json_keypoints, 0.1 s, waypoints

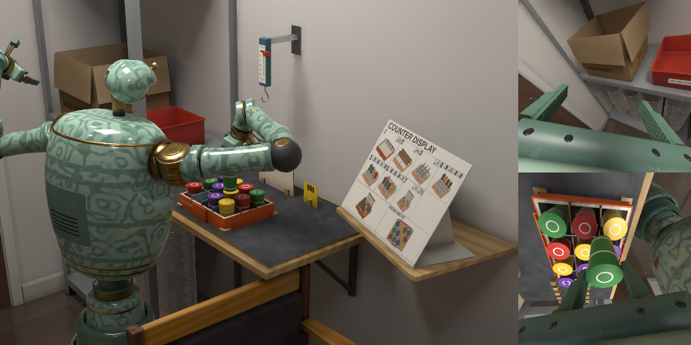R 353 -193 198, -3 34 -94, -100 -9 0, 51. L 185 631 423, 82 41 -41, 16 -83 -53, 110. Base. Camera -1296 -1654 1033, 72 59 -36, 63 -78 -1
{"right": {"points": [357.2, -233.9, 311.2, 388.5, -189.8, 198.4, 318.2, -196.0, 198.5]}, "left": {"points": [86.6, 581.5, 471.8, 194.9, 576.7, 388.9, 174.2, 685.2, 457.5]}, "base": [0.0, 0.0, 0.000]}

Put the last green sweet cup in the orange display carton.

{"right": {"points": [366.8, -190.1, 317.1, 387.4, -141.1, 204.5, 323.1, -158.4, 204.9]}, "left": {"points": [86.8, 582.0, 471.0, 195.3, 577.1, 388.4, 174.4, 685.7, 456.8]}, "base": [-0.1, -0.5, 0.001]}
